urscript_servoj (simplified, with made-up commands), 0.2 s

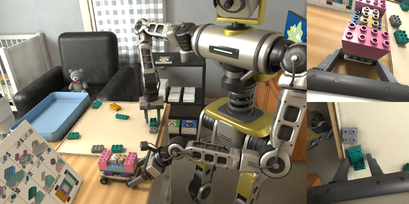R joints 59 93 -116 137 -137 54 8, 172 -335 34, 0 -1 -100, 78 -63 0, 45. L joints 22 9 -60 89 13 -44 14, 437 -107 22, 51 -57 -64, -75 -66 0, 89. Torso joints 478. Base. Camera 787 502 686, -53 -71 -47, -78 62 -6
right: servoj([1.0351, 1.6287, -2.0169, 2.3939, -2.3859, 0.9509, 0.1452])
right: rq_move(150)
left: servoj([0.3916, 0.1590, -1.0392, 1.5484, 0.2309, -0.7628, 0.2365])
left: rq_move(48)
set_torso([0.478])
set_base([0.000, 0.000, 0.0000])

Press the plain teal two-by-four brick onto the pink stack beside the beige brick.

right: servoj([1.0246, 1.6091, -2.0250, 2.3758, -2.4024, 0.9366, 0.1621])
left: servoj([0.3937, 0.1569, -1.0400, 1.5401, 0.2339, -0.7609, 0.2352])
left: rq_move(93)
set_base([0.000, 0.000, -0.0002])
